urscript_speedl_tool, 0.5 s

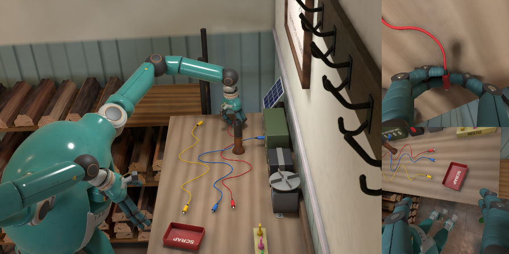R -224 968 1162, 50 81 30, 15 26 -95, 126, tips 0 -75 146, 12 74 147, -12 74 147. L 94 1142 1843, 4 100 5, -74 0 67, 7, tips 0 14 129, 12 -10 129, -12 -10 131. Base. Camera 1141, -4 52 85, 100 8 0

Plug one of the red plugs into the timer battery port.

speedl(in_tool([0.000, 0.000, 0.000, 0.00, 0.00, 0.00]), a=5) # right
rq_move(0) # right
set_thumb([0.000, 0.000, 0.000]) # right
set_index([0.000, 0.000, 0.000]) # right
set_middle([0.000, 0.000, 0.000]) # right
speedl(in_tool([0.004, -0.015, -0.057, 0.07, -0.01, 0.19]), a=5) # left
rq_move(255) # left
set_thumb([0.000, -0.007, -0.004]) # left
set_index([0.000, 0.010, -0.005]) # left
set_middle([0.000, 0.007, -0.006]) # left
set_base([0.000, 0.000, 0.000])
